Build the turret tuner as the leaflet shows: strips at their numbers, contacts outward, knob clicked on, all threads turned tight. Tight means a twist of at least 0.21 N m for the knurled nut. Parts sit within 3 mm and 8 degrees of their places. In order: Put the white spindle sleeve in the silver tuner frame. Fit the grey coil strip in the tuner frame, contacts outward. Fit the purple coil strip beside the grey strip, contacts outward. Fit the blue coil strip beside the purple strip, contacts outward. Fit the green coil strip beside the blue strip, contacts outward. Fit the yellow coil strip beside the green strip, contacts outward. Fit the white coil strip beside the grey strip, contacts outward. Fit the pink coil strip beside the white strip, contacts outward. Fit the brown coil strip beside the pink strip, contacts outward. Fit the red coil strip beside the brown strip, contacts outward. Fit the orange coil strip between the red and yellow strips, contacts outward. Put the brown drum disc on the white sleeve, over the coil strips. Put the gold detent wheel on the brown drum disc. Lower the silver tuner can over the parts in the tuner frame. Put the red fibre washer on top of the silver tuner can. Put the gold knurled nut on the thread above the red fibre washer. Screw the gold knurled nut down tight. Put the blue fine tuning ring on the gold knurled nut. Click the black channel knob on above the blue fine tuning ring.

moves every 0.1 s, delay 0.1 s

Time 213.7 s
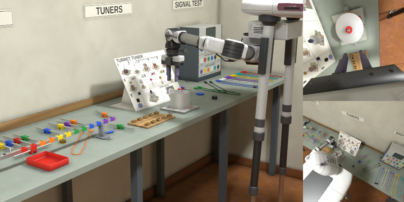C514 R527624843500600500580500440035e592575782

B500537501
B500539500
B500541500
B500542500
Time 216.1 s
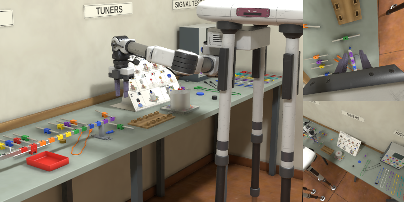C514 R467624762500600500580500440035e532575700

B500516500
B500513500
B500509500
B500505500
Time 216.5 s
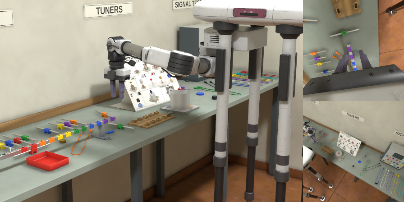C514 R463624757500600500580500440035e528575695

hold
hold
R498501499
R487504494500497500500
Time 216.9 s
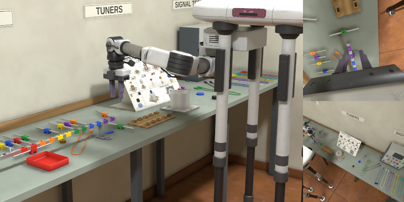C514 R463624756500600500580500440035e527575694

R474509487500493500505
R461514481500489500500
R451517476500487500507
R446519474500486500500
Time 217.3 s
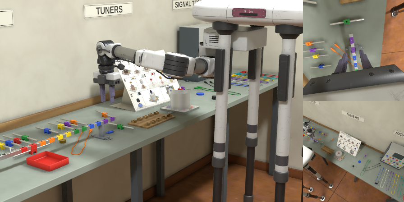C514 R451628750501600500586500450042e523577696

R445520473500485501503
R445519473500485501500
R445519473500486501503
R446521474499486501500
